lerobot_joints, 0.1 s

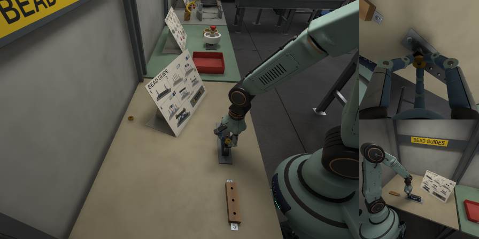R joints 31 6 136 8 32 46, 262 -164 101, 0 0 -100, 12 -99 0, 23, tips 0 -20 146, 18 8 146, -15 11 146. Torso joints 274. Base. Camera 449 312 703, 3 -70 -71, -100 -4 -1
{"j1.pos": 30.8, "j2.pos": 5.5, "j3.pos": 135.9, "j4.pos": 7.7, "j5.pos": 32.0, "j6.pos": 45.9, "grip.pos": 16, "thumb_x.pos": 0.0, "thumb_y.pos": -19.8, "thumb_z.pos": 146.0, "index_x.pos": 18.3, "index_y.pos": 7.9, "index_z.pos": 145.9, "middle_x.pos": -15.4, "middle_y.pos": 11.4, "middle_z.pos": 145.9, "t1.pos": 273.9, "forward.pos": 0.0, "left.pos": 0.0, "turn_left.pos": 0.0}

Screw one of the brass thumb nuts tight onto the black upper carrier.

{"j1.pos": 30.5, "j2.pos": 5.2, "j3.pos": 136.1, "j4.pos": 7.3, "j5.pos": 31.6, "j6.pos": 54.0, "grip.pos": 6, "thumb_x.pos": 0.0, "thumb_y.pos": -2.2, "thumb_z.pos": 137.3, "index_x.pos": -7.2, "index_y.pos": 0.5, "index_z.pos": 132.0, "middle_x.pos": 2.6, "middle_y.pos": -7.6, "middle_z.pos": 131.9, "t1.pos": 274.0, "forward.pos": 0.0, "left.pos": 0.0, "turn_left.pos": 0.0}
